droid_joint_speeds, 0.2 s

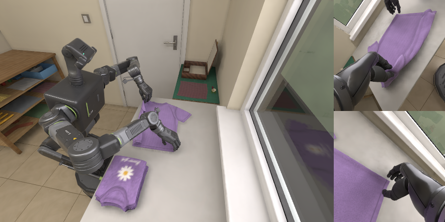R joints 115 34 -106 100 -117 67 -105, 604 -114 46, 0 0 -100, 100 -1 0, 41, tips 15 19 125, 21 75 125, 4 75 126, -13 76 121, -27 78 109. L joints 86 72 -59 144 77 -80 44, 372 203 82, -7 4 -100, -89 45 8, 0, tips 15 -40 125, 22 -53 126, 3 -50 127, -13 -47 122, -28 -48 109. Torso joints 150. Base. Camera 666 -626 749, -12 74 -66, 99 16 1

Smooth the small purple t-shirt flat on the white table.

[0.00, 0.00, 0.00, 0.00, 0.00, 0.00, 0.00, 0.57, 0.000, 0.000, 0.000, 0.000, 0.000, 0.000, 0.000, 0.000, 0.000, 0.000, 0.000, 0.000, 0.000, 0.000, 0.000, -0.17, 0.17, 0.01, -0.01, -0.20, 0.44, -0.23, 1.00, 0.000, 0.000, 0.000, 0.000, 0.000, 0.000, 0.000, 0.000, 0.000, 0.000, 0.000, 0.000, 0.000, 0.000, 0.000, 0.000, 0.000, 0.000, 0.00]
